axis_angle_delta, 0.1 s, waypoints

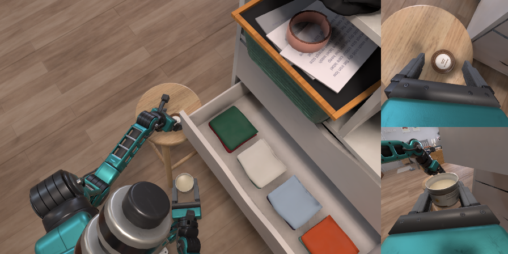R 324 184 583, 51 85 -9, 86 -52 0, 62. L 442 452 496, 52 15 -84, 29 -96 0, 93. Camera 245 -85 1721, 17 35 -92, 82 -57 -6

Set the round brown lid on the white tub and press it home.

right position: -0.1 0.0 0.1; rotation: -0.86 0.52 -0.03 0.1; gripper: 5.2
left position: 1.2 0.3 -2.4; rotation: 0.58 -0.66 -0.47 0.3
